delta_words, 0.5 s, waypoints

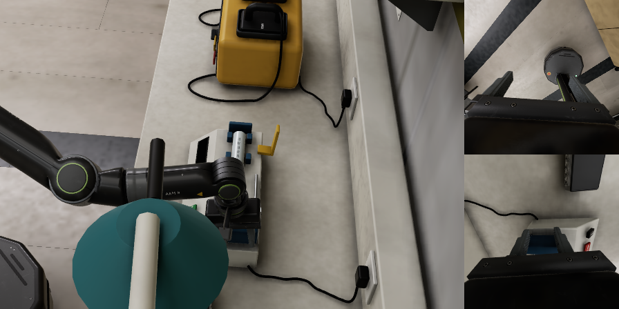R 71 1178 832, 15 99 -1, -99 15 5, 46. L -755 1023 1544, 0 100 0, 66 0 -75, 110. Camera 1301, 4 73 68, 100 -5 0

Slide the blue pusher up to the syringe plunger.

R down 8 tipaway 0 L right 0 tipaway 0
